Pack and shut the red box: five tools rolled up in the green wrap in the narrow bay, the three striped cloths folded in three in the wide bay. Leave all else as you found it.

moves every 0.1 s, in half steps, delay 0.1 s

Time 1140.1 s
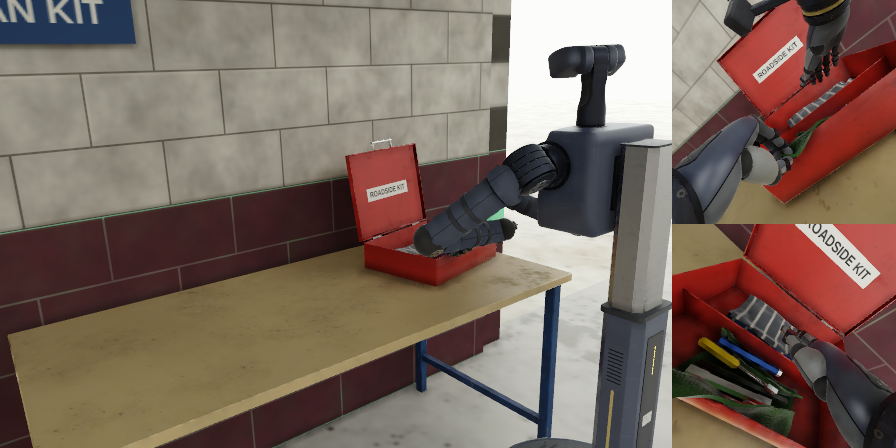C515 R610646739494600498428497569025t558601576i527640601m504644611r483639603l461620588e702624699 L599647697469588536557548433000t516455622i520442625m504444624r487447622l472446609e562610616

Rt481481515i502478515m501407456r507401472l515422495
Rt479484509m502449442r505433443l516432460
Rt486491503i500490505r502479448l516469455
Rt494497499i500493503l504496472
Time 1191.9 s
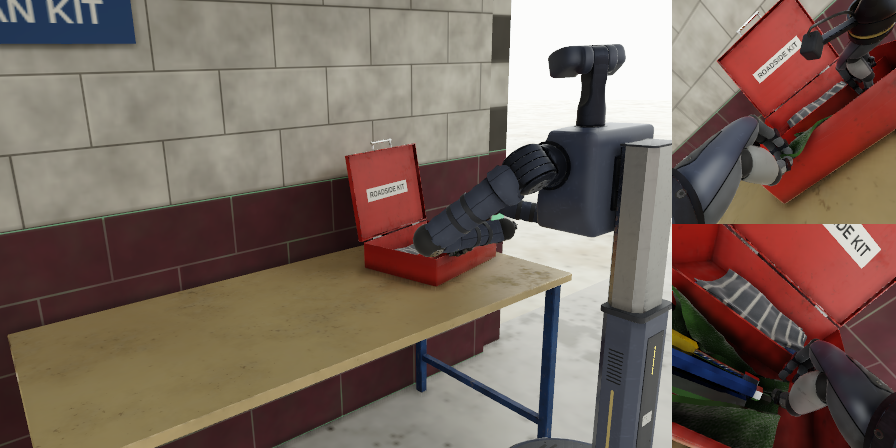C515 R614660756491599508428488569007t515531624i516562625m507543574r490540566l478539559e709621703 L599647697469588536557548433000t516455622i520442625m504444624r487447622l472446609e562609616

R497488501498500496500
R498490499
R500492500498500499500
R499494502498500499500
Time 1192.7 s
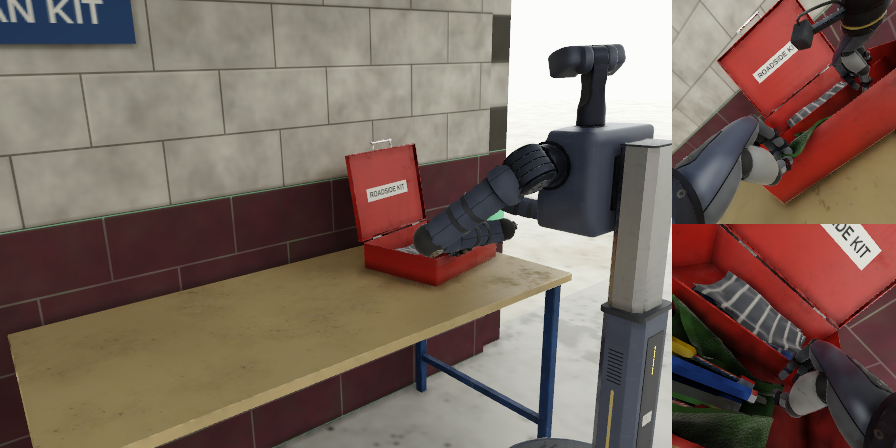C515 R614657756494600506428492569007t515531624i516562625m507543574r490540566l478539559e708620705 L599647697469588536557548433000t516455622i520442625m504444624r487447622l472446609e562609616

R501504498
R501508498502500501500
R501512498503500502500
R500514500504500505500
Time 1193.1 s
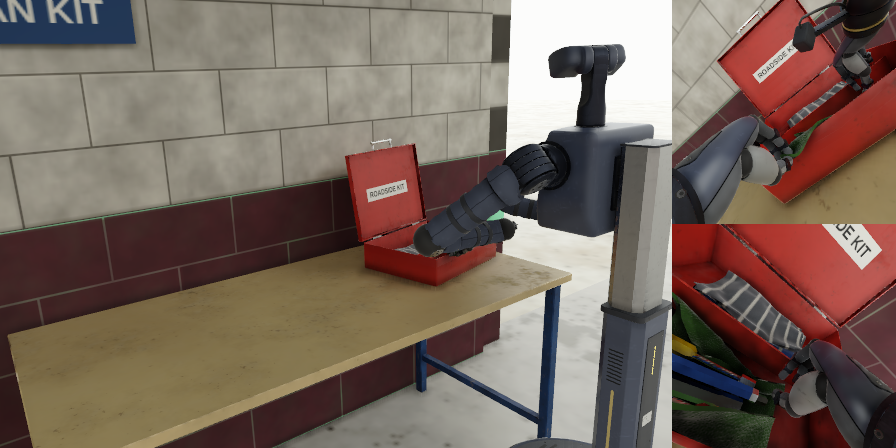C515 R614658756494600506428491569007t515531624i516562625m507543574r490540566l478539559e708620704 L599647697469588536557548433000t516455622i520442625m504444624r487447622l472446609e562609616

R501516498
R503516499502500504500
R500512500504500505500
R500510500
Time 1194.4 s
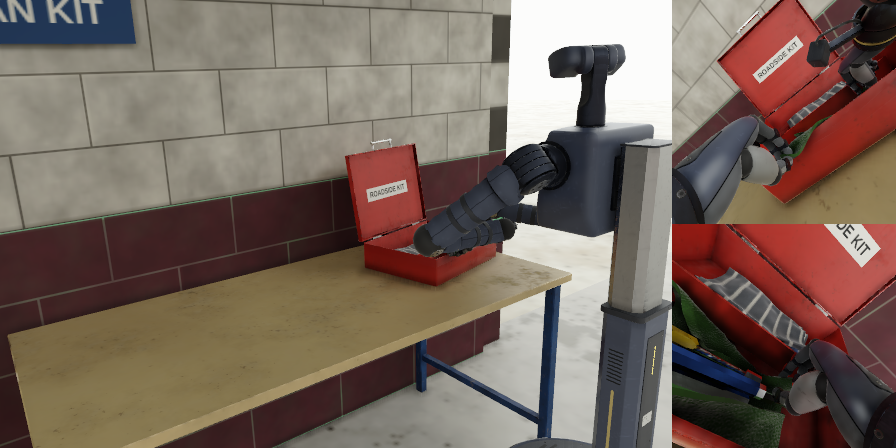C515 R614663756489599510429485568003t515534624i516560625m507543574r490540566l478539559e710623701 L599647697469588536557548433000t516455622i520442625m504444624r487447622l472446609e562609616

Rt500503500i500497500
Rt500503500i500497500
Rt500503500i500496500
Rt500503500
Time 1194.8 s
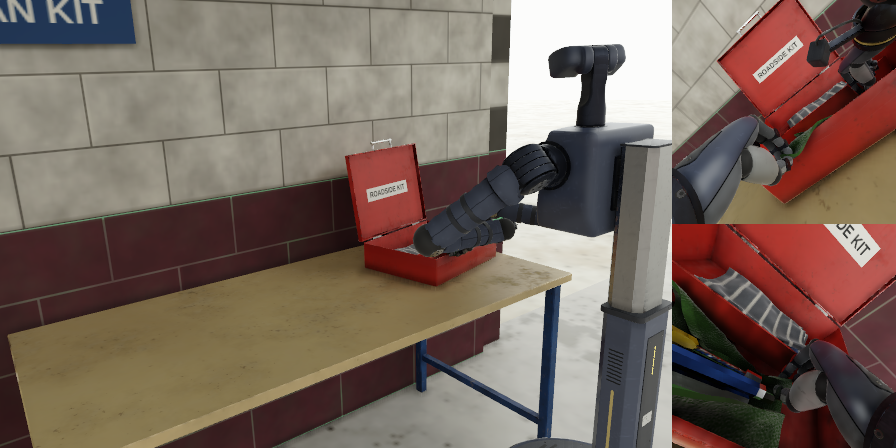C515 R614663756489599510429485568000t515537624i516557625m507543574r490540566l478539559e710623701 L599647697469588536557548433000t516455622i520442625m504444624r487447622l472446609e562609616

Rt500504500i501496500
Ri501495500
Rt500506500
Rt500507499i501493498
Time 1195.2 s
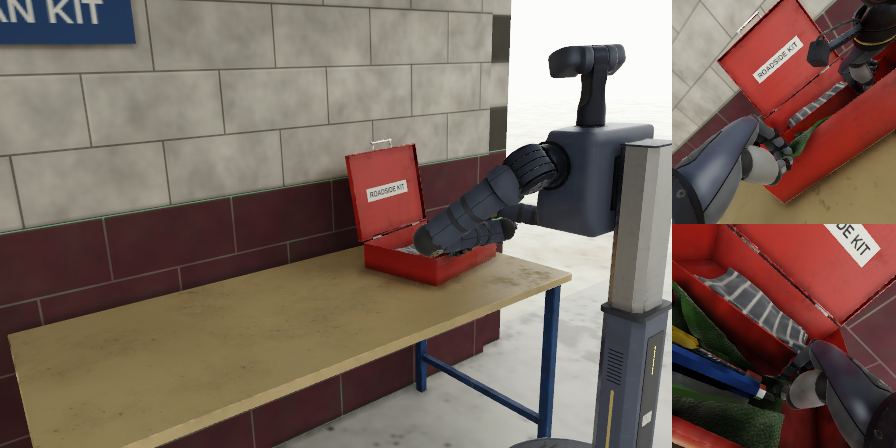C515 R614663756489599510429485568000t515538625i516555627m507543574r490540566l478539559e710623701 L599647697469588536557548433000t516455622i520442625m504444624r487447622l472446609e562609616

Rt500509499i501492498
Rt500509497i501489497m500500499
Rt502515494i503482494m500500497r500500497l501500498
Rt502521491i504476490
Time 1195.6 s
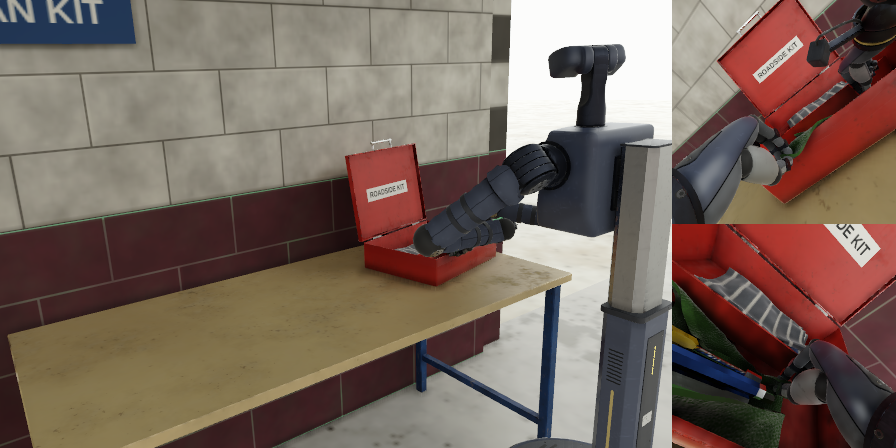C515 R614663756489599510429485568000t515539626i516555627m507543574r490540566l478539559e710623701 L599647697469588536557548433000t516455622i520442625m504444624r487447622l472446609e562609616

Ri504478491m500500497r500500497l501500497
Rm500500497r500500497
Rm500500497l501500498
Rm500500497r500500497l500500498
Rm500500497l500500498
Rm500500497r499500497l500500498
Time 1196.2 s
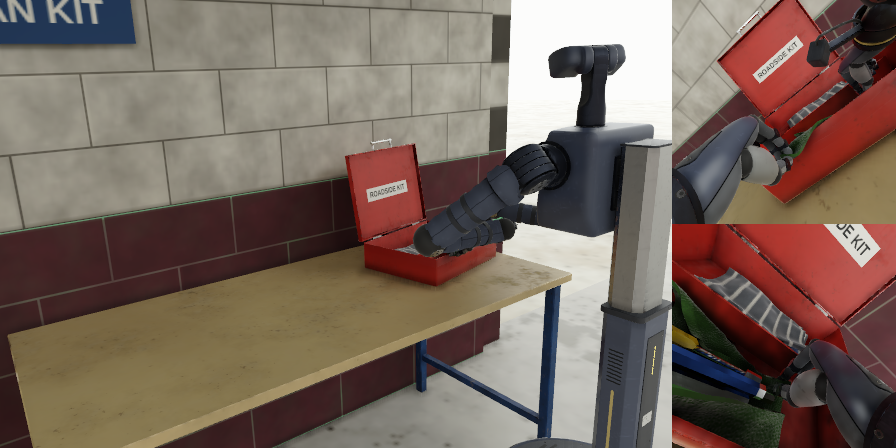C515 R614663756489599510429485568000t515539625i516554626m507544568r491540560l479539555e710623701 L599647697469588536557548433000t516455622i520442625m504444624r487447622l472446609e562609616

Rm500500497l500501498
Rm500500497r500501498l500501498
Rm500501498
Rr500501499l500501499
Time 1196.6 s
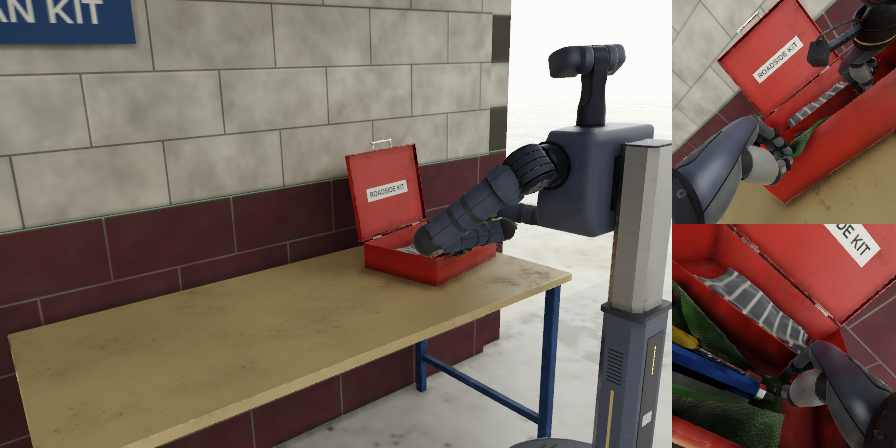C515 R614663756489599510429485568000t515539625i516554626m507544564r490541557l479540552e710623701 L599647697469588536557548433000t516455622i520442625m504444624r487447622l472446609e562609616

Rm500501499r499501499l500501499
hold
Rr500502499
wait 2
R500496500
R500494500498500499500
R499490502
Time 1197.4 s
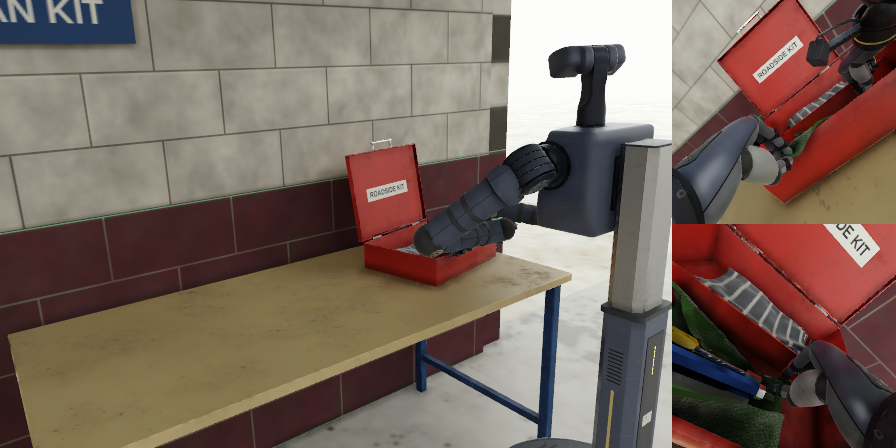C515 R614662756489599510429485568000t515539625i516554626m507545563r490543556l478541551e710622701 L599647697469588536557548433000t516455622i520442625m504444624r487447622l472446609e562609616

R499488502498500496500
R500488500498500496500
R500488500498500496500
R499488502497500498500
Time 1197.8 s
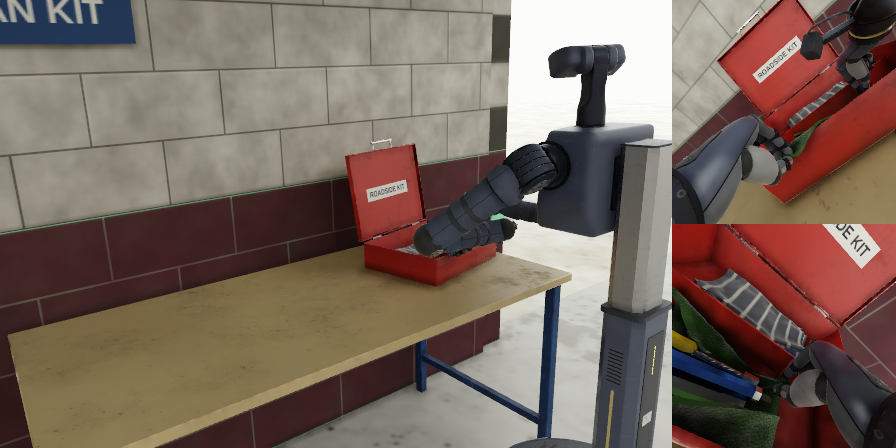C515 R614660756492599508428488569000t515539625i516554626m507545563r490543556l478541551e709621703 L599647697469588536557548433000t516455622i520442625m504444624r487447622l472446609e562609616

R499488502497500498500
R500490500
R500490500499500497500
R500492500499500497500
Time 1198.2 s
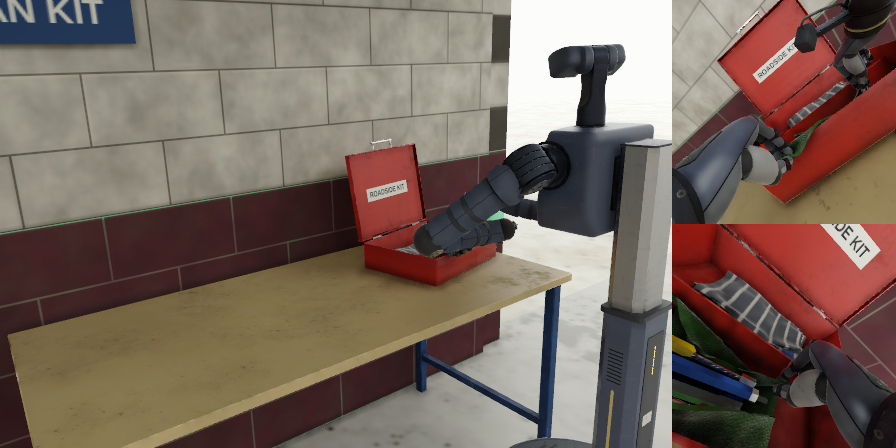C515 R614658756493600506428491569000t515539625i516554626m507545563r490543556l478541551e708620704 L599647697469588536557548433000t516455622i520442625m504444624r487447622l472446609e562609616

R500496500498500499500
R500498500
hold
hold
hold
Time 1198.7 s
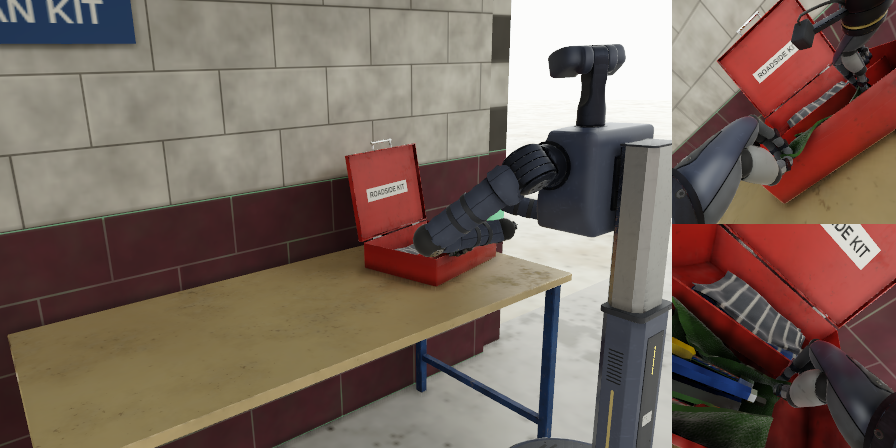C515 R614657756494600506428492569000t515539625i516554626m507545563r490543556l478541551e708620705 L599647697469588536557548433000t516455622i520442625m504444624r487447622l472446609e562609616

R500496500498500499500
R500494500498500496500
R499492502498500496500
R500490500498500496500
R502488501496500495500
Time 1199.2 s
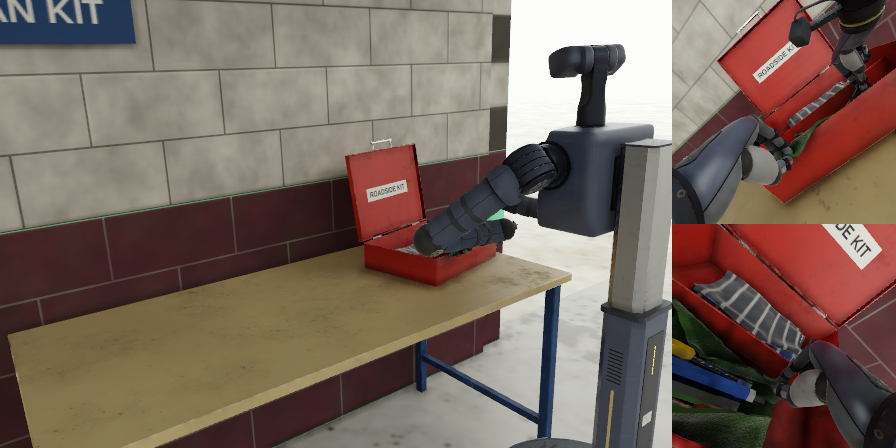C515 R614656757496600504428494569000t515539625i516554626m507545563r490543556l478541551e707619706 L599647697469588536557548433000t516455622i520442625m504444624r487447622l472446609e562609616

R502488501495500497500
R501490503495500497500
R499492502498500496500
R500492500499500497500
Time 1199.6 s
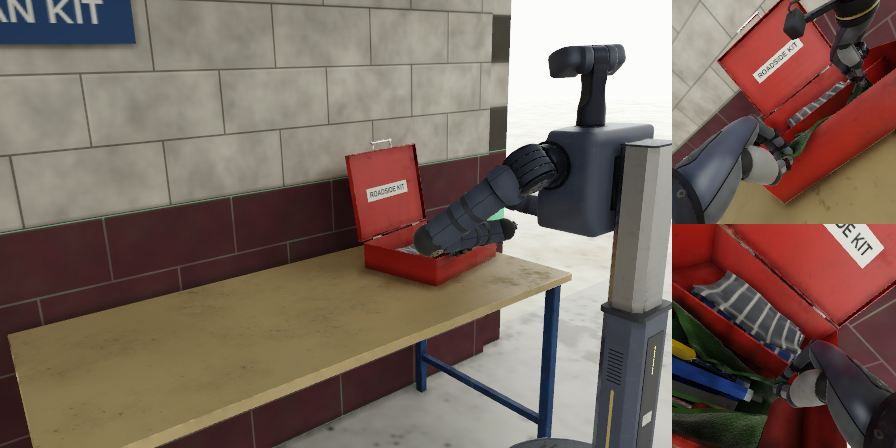C515 R614653757498600501428498569000t515539625i516554626m507545563r490543556l478541551e705617707 L599647697469588536557548433000t516455622i520442625m504444624r487447622l472446609e562609616

R500494500498500499500
hold
hold
hold
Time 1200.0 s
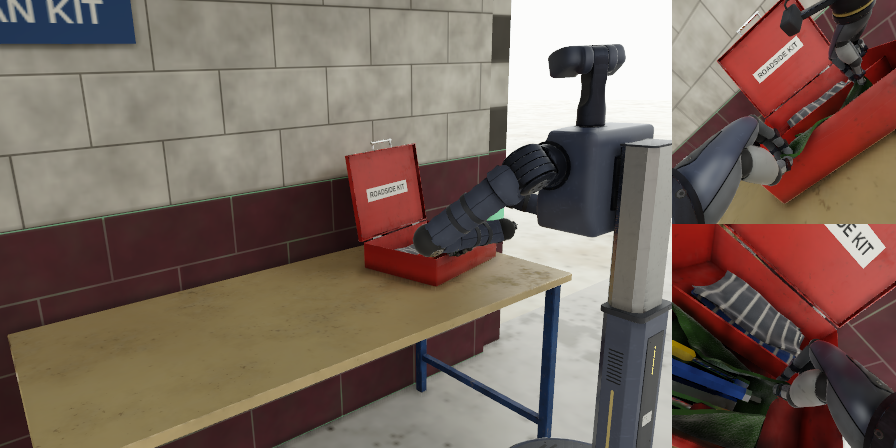C515 R614652757500600500428500569000t515539625i516554626m507545563r490543556l478541551e705617708 L599647697469588536557548433000t516455622i520442625m504444624r487447622l472446609e562609616

hold
R502500497498500496500
R506500494496500495500
R510502492492500493500
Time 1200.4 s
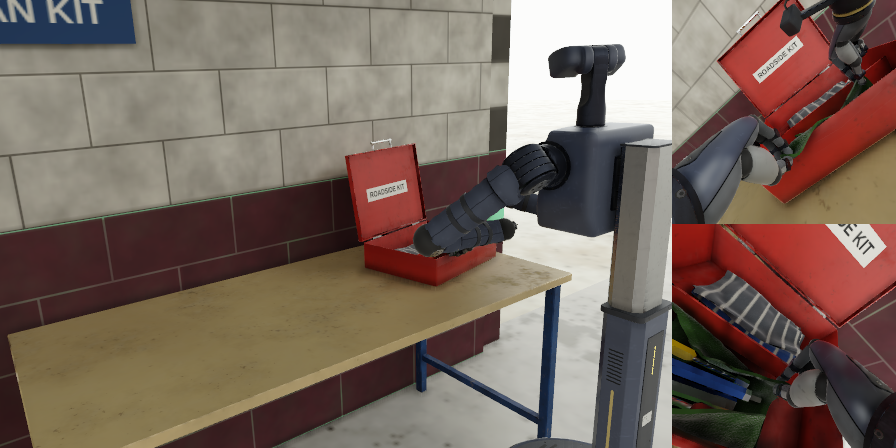C515 R615652757501600499428501569000t515539625i516554626m507545563r490543556l478541551e704617708 L599647697469588536557548433000t516455622i520442625m504444624r487447622l472446609e562609616

R512502491492500490500
R511502493492500490500
R510506492490500489500
R510508492490500489500
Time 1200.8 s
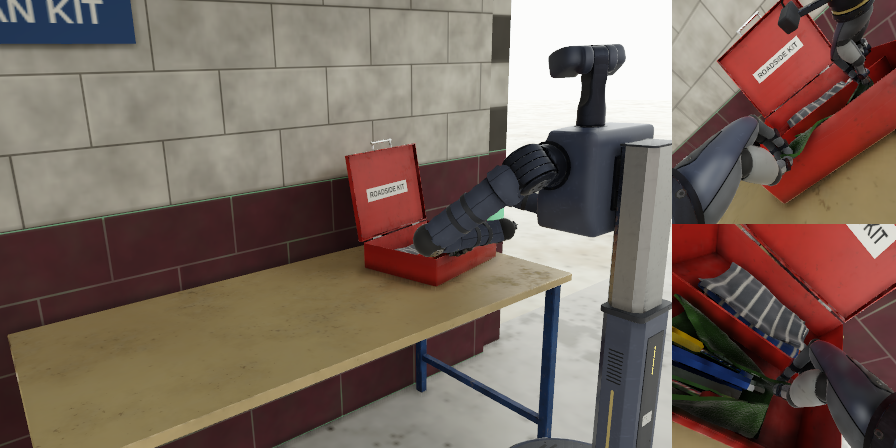C515 R617653755507600493428509569000t515539625i516554626m507545563r490543556l478541551e704616709 L599647697469588536557548433000t516455622i520442625m504444624r487447622l472446609e562609616

R510508492490500489500
R510510492490500489500
R510510492492500490500
R509510493492500490500
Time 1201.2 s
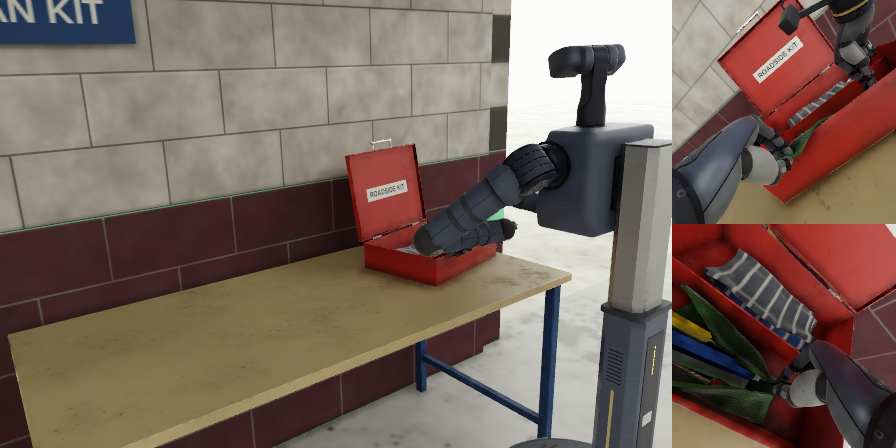C515 R619655753515598486429520568000t515539625i516554626m507545563r490543556l478541551e702614710 L599647697469588536557548433000t516455622i520442625m504444624r487447622l472446609e562609616

R507510492492500490500
R507512492492498490500
R506514494492498490500
R505514496492500493500
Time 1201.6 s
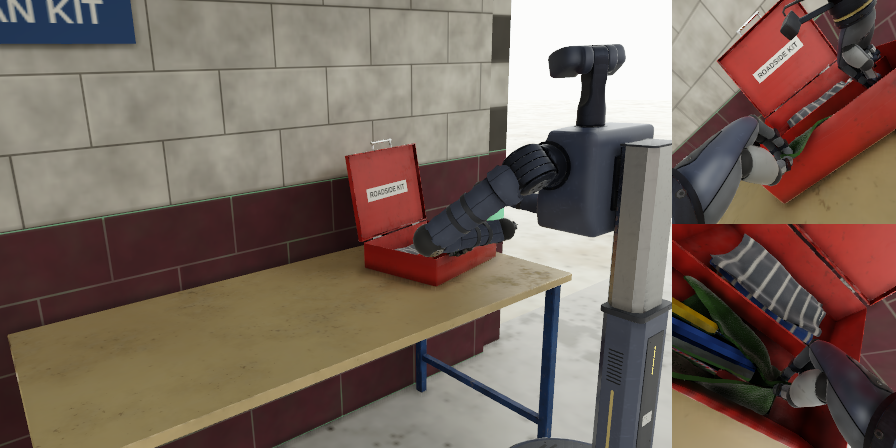C515 R621657751521596480431529566000t515539625i516554626m507545563r490543556l478541551e699614710 L599647697469588536557548433000t516455622i520442625m504444624r487447622l472446609e562609616

R505512496494502494500
R504508498496500495500
R502504497498500496500
R501502498
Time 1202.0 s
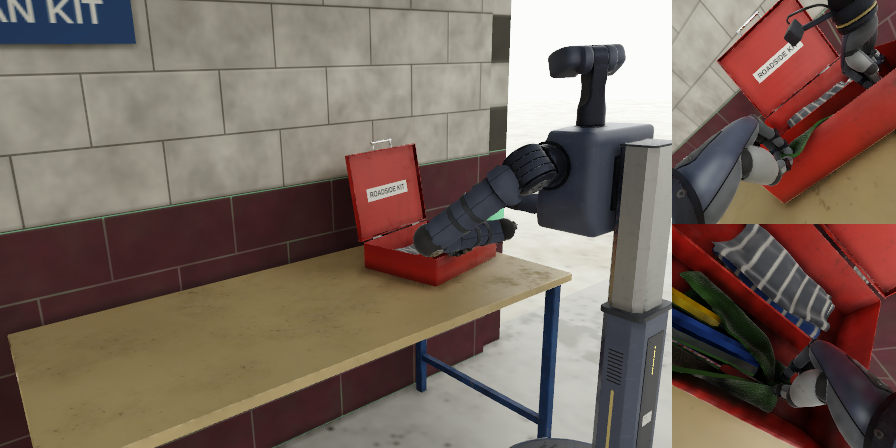C515 R623660750526593475433536565000t515539625i516554626m507545563r490543556l478541551e698613710 L599647697469588536557548433000t516455622i520442625m504444624r487447622l472446609e562609616

R500500500498500499500
R500500500
hold
hold
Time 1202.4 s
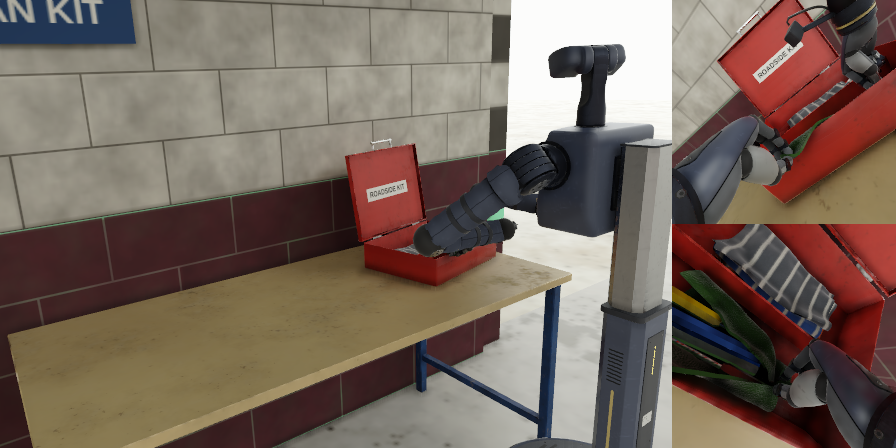C515 R623660750527593474433537564000t515539625i516554626m507545563r490543556l478541551e697613710 L599647697469588536557548433000t516455622i520442625m504444624r487447622l472446609e562609616

hold
Rt501515494i502486494m500499503r500499502l500500501
Rt500502498i500500499m500499506r500499503l500499503
Rt500493499i499511500m500498508r500498508l500499505
Rt500491500m500500504r500499505l500499504
Ri499508499m500500502
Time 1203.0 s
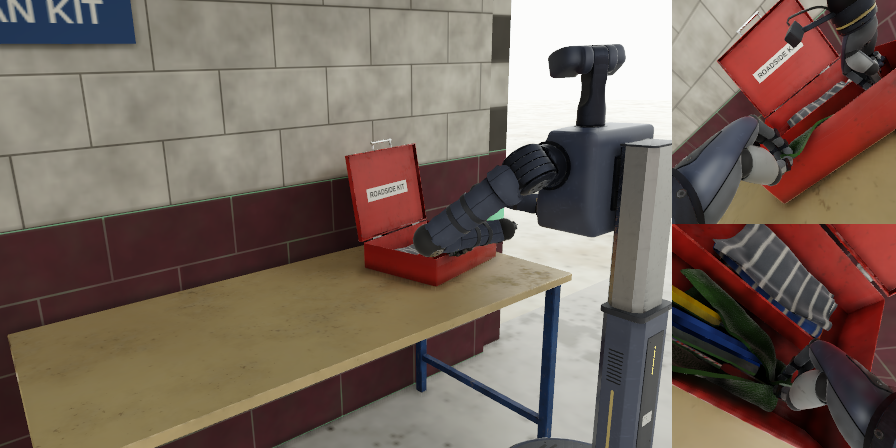C515 R623660750527593474433537564000t515537624i516557626m507543569r490541560l478540554e697613710 L599647697469588536557548433000t516455622i520442625m504444624r487447622l472446609e562609616

Ri500502499m500500502r500500502l500500502
Rt500499500
Ri500499500m499500502r500500502l501500502
R499498502m499500502r500499502l501499502
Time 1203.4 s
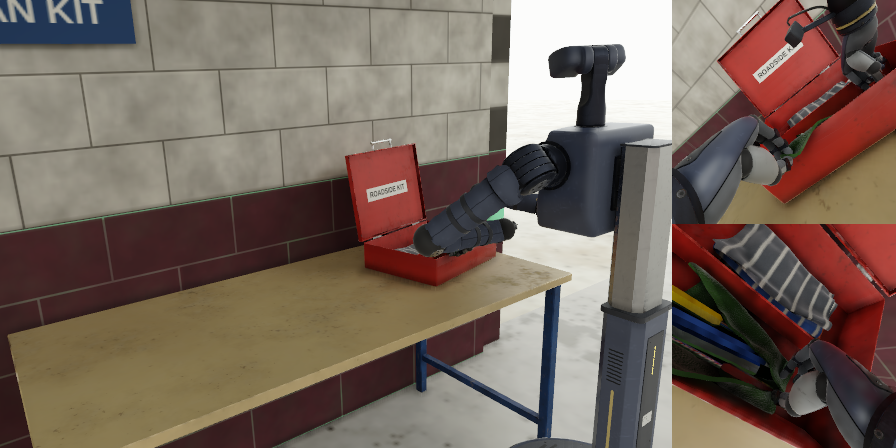C515 R623660750527593474433537564009t515530625i515564625m507543572r490541564l478540557e697613710 L599647697469588536557548433000t516455622i520442625m504444624r487447622l472446609e562609616

R499496502
R497496501
hold
hold
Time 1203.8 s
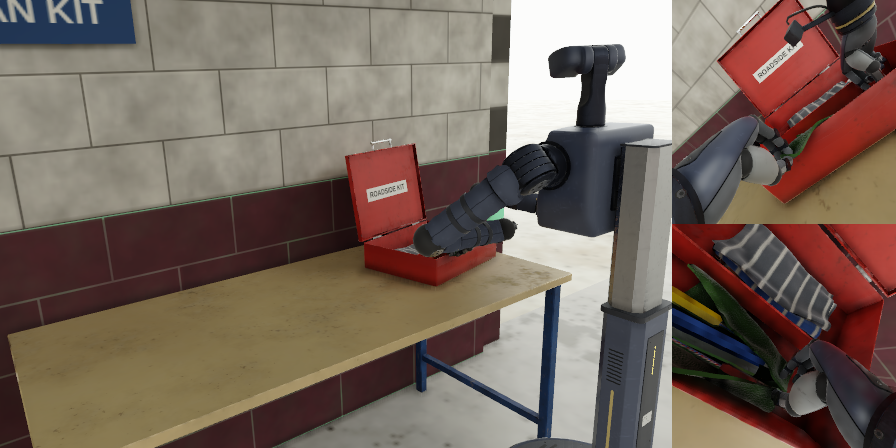C515 R622659750527593474433537564008t515530625i515563625m506543574r490540566l479539559e697612710 L599647697469588536557548433000t516455622i520442625m504444624r487447622l472446609e562609616

hold
hold
R505490508500500504500
R509480517500502507500t500498500i499502500
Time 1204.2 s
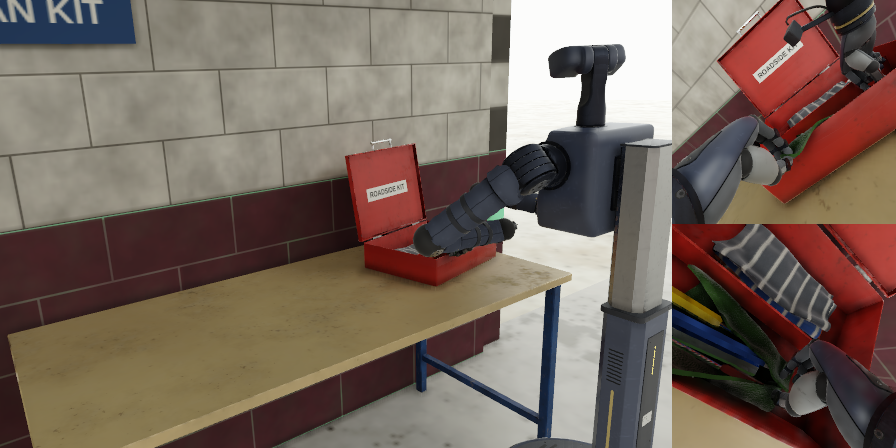C515 R622659750527593474433537564008t515530625i516563625m506543574r490540566l479539559e696612710 L599647697469588536557548433000t516455622i520442625m504444624r487447622l472446609e562609616

R506472517501504510500
R497464512501504514500
R488460505504502516500
R480460495508500518500t500498500i500502500
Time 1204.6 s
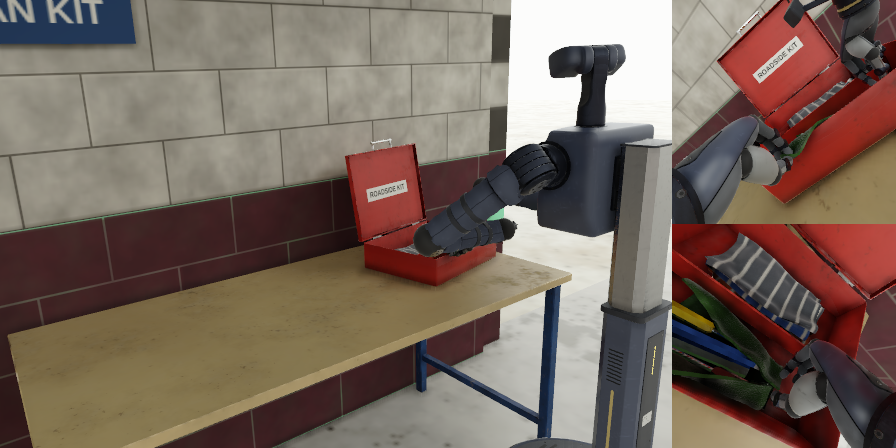C515 R623654753519595474432532566011t515528625i515565625m506543574r490540566l479539559e700612712 L599647697469588536557548433000t516455622i520442625m504444624r487447622l472446609e562609616

R472466488508502518500
R470472484507502516500
R467480478507500516500
R464488471504500516500
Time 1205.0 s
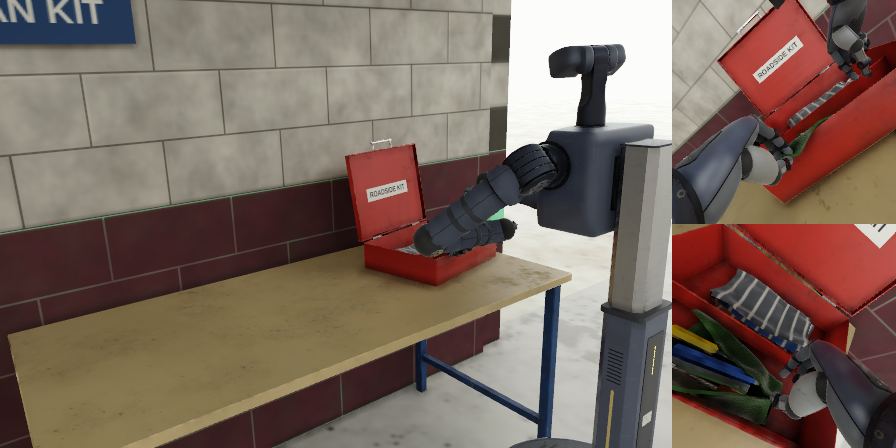C515 R617646751506598480429519568013t515526625i515566625m506543574r490540566l479539559e701613710 L599647697469588536557548433000t516455622i520442625m504444624r487447622l472446609e562609616

R462494470504502516500e498514487
R464494471504502516500
R467494473505500515500
R470494475505500512500
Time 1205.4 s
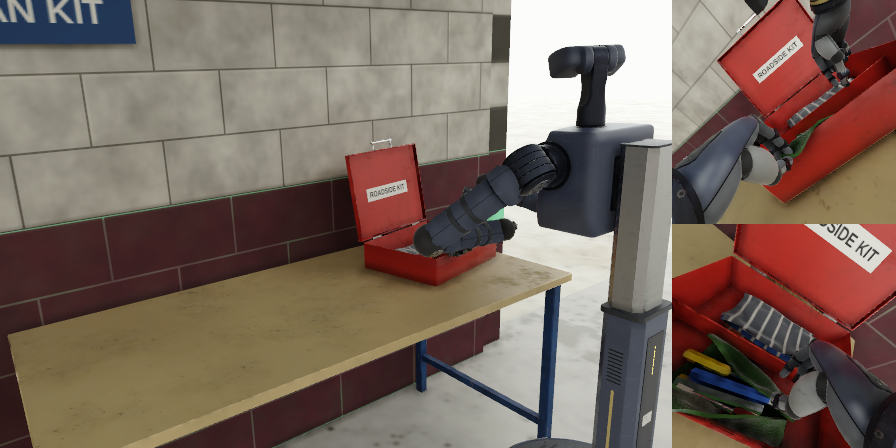C515 R608644745494598483428507569014t515526625i515567625m506543574r490540566l479539559e700617707 L599647697469588536557548433000t516455622i520442625m504444624r487447622l472446609e562610616

R476496481501500510500
R484498488500500507500
hold
hold
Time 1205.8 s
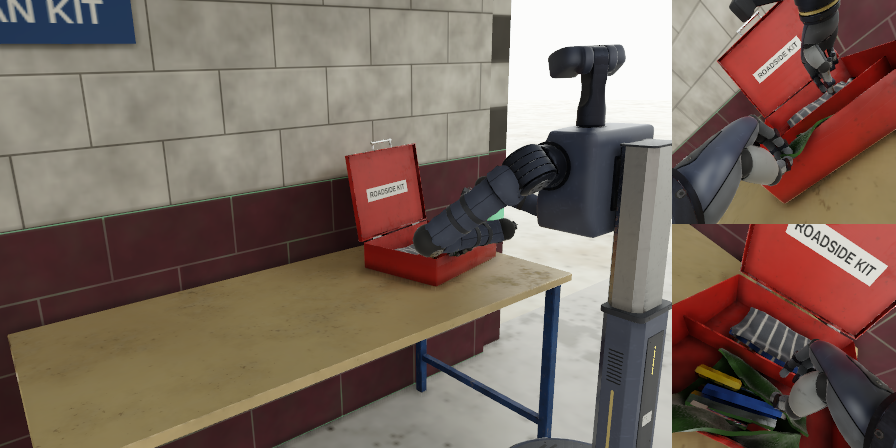C515 R603643742487598485428501569014t515526625i515567625m506543574r490540566l479539559e699619705 L599647697469588536557548433000t516455622i520442625m504444624r487447622l472446609e562610616

hold
R492502493502496504500t500504500i500498500
R483502485505490508500t501510498i501492498m500500499r500500499l500500499
R475504480506484510500t500504499i500498499m501500500r499500500l501500500
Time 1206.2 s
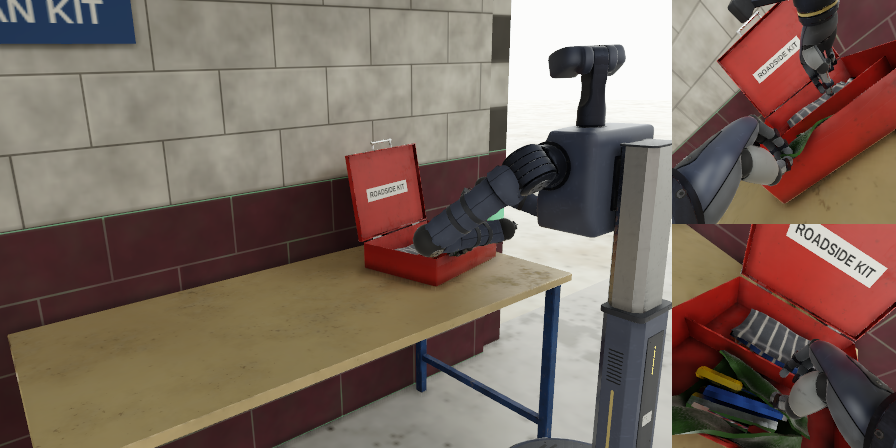C515 R602643741485598486427499568013t515527625i515566625m506543574r490540566l479539559e699619704 L599647697469588536557548433000t516455622i520442625m504444624r487447622l472446609e562610616

R471506478506480513500t501508498i501493498m500500499r500501498l500500499
R470506475508478514500t500499500i500502501m500500501r500500501l500500501
R469506474508478514500t500504499i500496500m500500499r500500499l500500499
R468506476505478515500t501508498i501492498m500500497r500500497l501500497
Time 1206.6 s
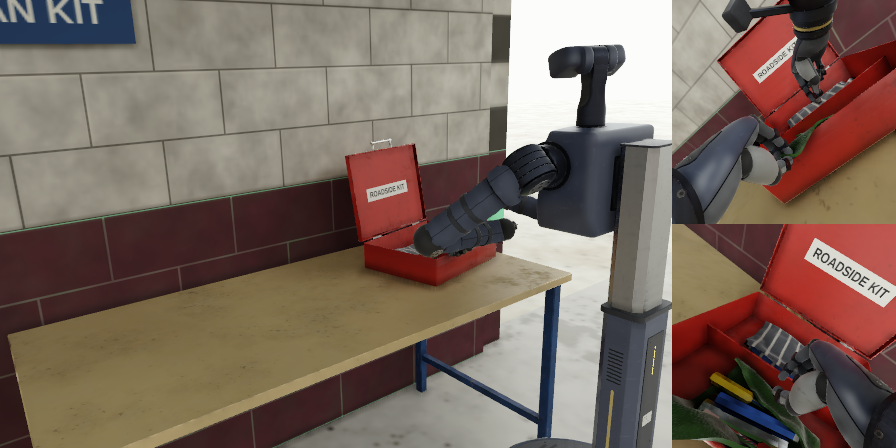C515 R595645736479597488418489557001t516535623i516560624m506543573r490540565l479539559e699620703 L599647697469588536557548433000t516455622i520442625m504444624r487447622l472446609e562610616

R469506477505478515500t500495501i499503501m500500501r500500501l500500501
R471510478508480514500r500500502l500500502
R471516478506480513500l500500502
R470522475505482515500
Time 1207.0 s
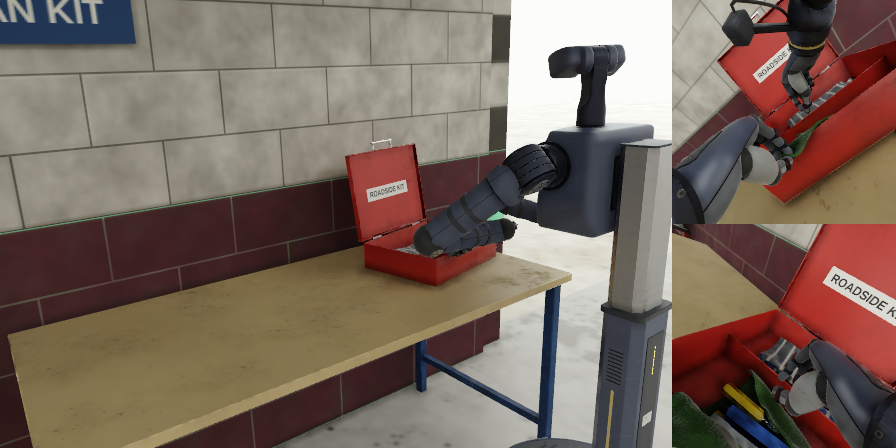C515 R588646732470595489412477542004t516533623i516562625m506543574r490540565l479539559e698621702 L599647697469588536557548433000t516455622i520442625m504444624r487447622l472446609e562610616

R471526478505484515500
R476530478505486512500
R480526483503488511500
R484520488502490508500
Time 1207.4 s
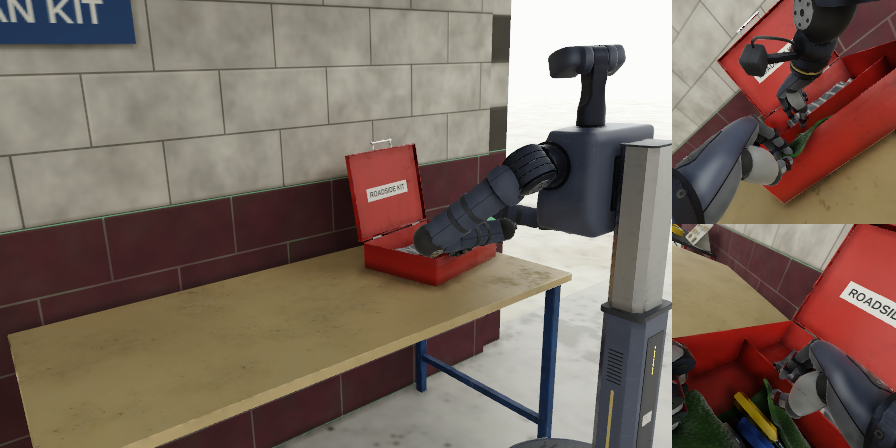C515 R582651727463592488410467530008t515530624i515564625m506543574r490540566l479539559e696622700 L599647697469588536557548433000t516455622i520442625m504444624r487447622l472446609e562610616

R489514491501494505500
R494506494501496503500
hold
hold
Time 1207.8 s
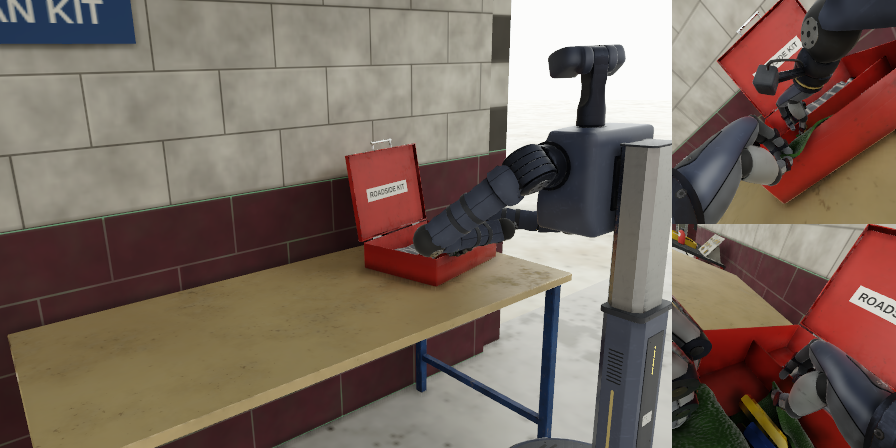C515 R579655725459590487410463524009t515530624i515564625m506543574r490540566l479539559e695622699 L599647697469588536557548433000t516455622i520442625m504444624r487447622l472446609e562610616

hold
R500502500
R500508500
R498510499
R498512499
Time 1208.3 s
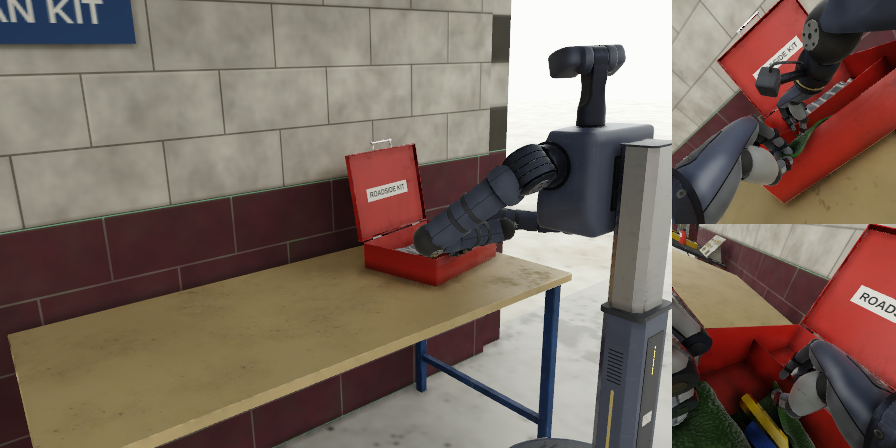C515 R579656725459590487410463524009t515530624i515564625m506543574r490540566l479539559e695622699 L599647697469588536557548433000t516455622i520442625m504444624r487447622l472446609e562610616

R500512500
R500512500
R500510500
R500510500
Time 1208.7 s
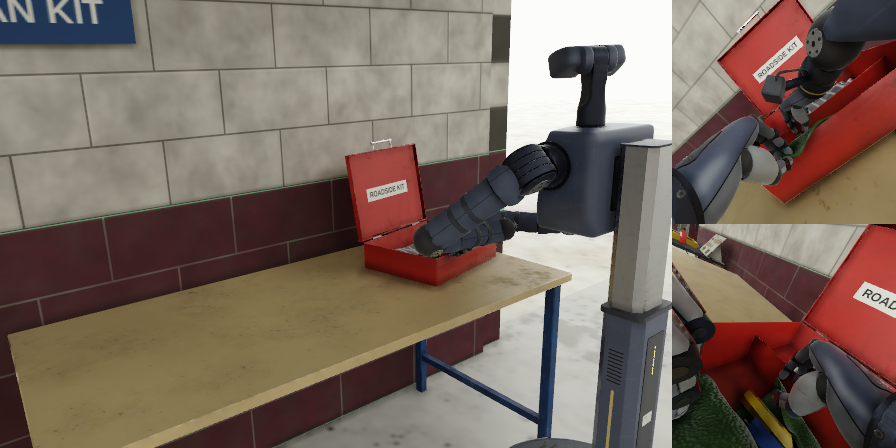C515 R579658725459590487410463524009t515530624i515564625m506543574r490540566l479539559e694623699 L599647697469588536557548433000t516455622i520442625m504444624r487447622l472446609e562610616

R500512500
R500512500
R499510502
R497508501
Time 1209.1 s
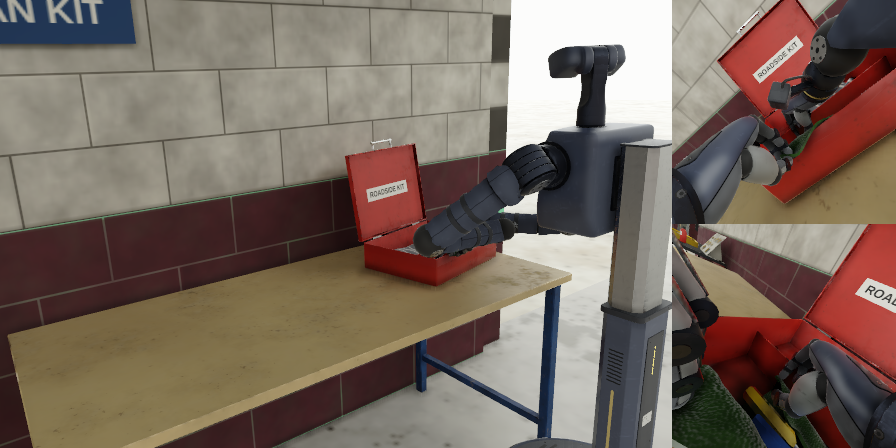C515 R579661725459590487410463524009t515530624i515564625m506543574r490540566l479539559e694623698 L599647697469588536557548433000t516455622i520442625m504444624r487447622l472446609e562610616

hold
hold
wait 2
R501504498t499504500i500495500
R500506496
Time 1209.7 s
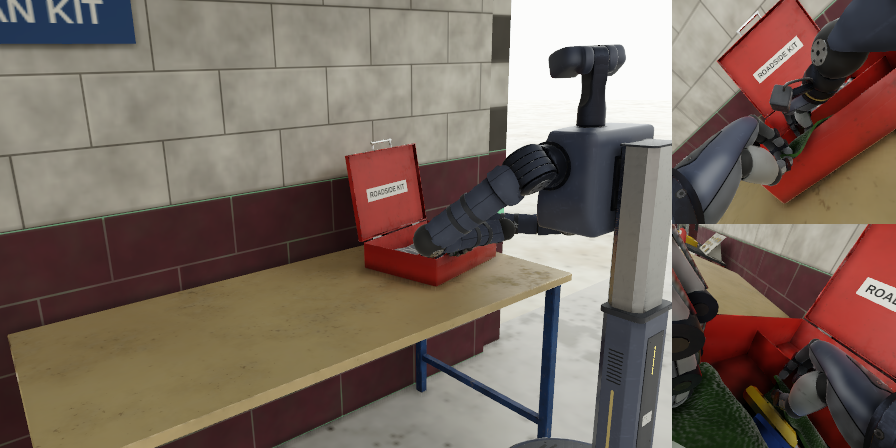C515 R578661725459590488410463524008t515530624i515563625m506543574r490540566l479539559e694623698 L599647697469588536557548433000t516455622i520442625m504444624r487447622l472446609e562610616

R500508496502504497500t500504500i501495500
R499510495504506493500t500504500i500495500
Ri500495500
Rt500503500i501494500
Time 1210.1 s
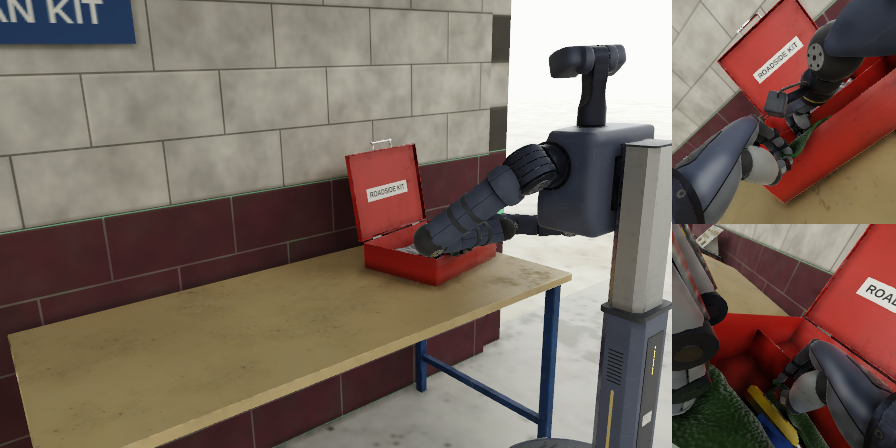C515 R578662724461592491410464526000t515535624i516557626m506543574r490540566l479539559e694624697 L599647697469588536557548433000t516455622i520442625m504444624r487447622l472446609e562610616

Rt500504500i501494499
Ri501494498
Rt500505500i501494498
Rt500506500
Rt500507499i500496499
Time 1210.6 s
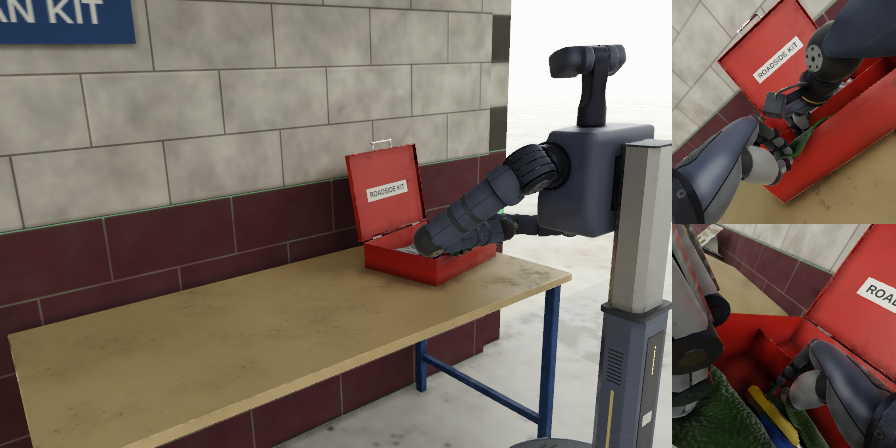C515 R578662724461592491410464526000t515537625i517552625m506543574r490540566l479539559e693624697 L599647697469588536557548433000t516455622i520442625m504444624r487447622l472446609e562610616

Rt501509499
Rt501507498i500497499
Rt502511496i502491497m500500498r500500498l500500499
Rt502517493i503484494m500500497r500500497l501500497
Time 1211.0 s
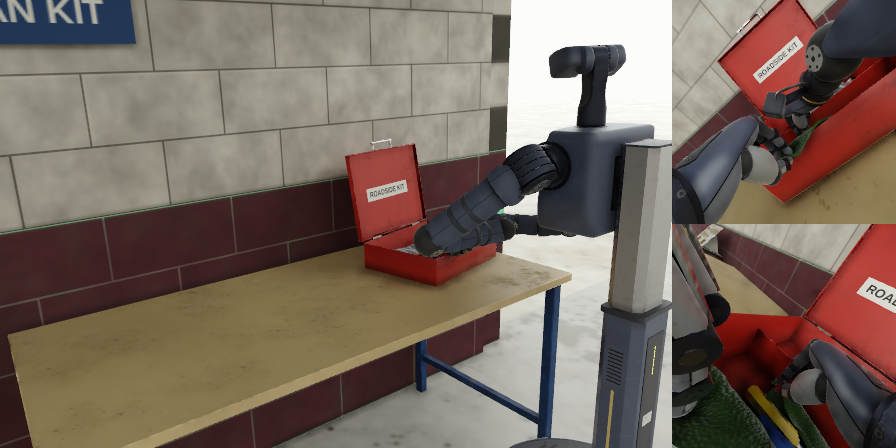C515 R578662724461592491410464526000t514541625i517552626m506543574r490540566l479539559e693624697 L599647697469588536557548433000t516455622i520442625m504444624r487447622l472446609e562610616

Rt502519492i503482492m500500497
R501508498i502482492m500500497r500500497l501501497
Rt503519493m500500497r500500497
Rm500500497l500500498
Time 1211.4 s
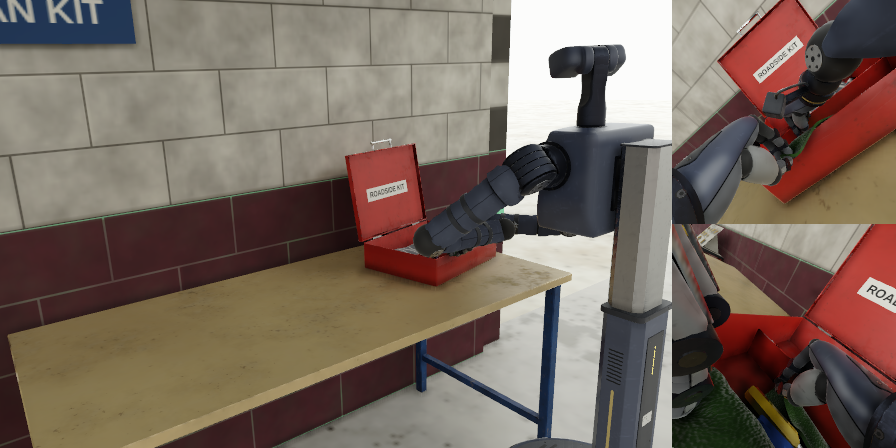C515 R578662724461592491410464525000t513543624i518550625m506543571r490541563l479539556e693624697 L599647697469588536557548433000t516455622i520442625m504444624r487447622l472446609e562610616

Rm500500497r500500497l500500498
R503504499m500500497l500500498
R503502499495500497500m500500497l500501498
R503496499495500497500m500500497r500501497l500501498
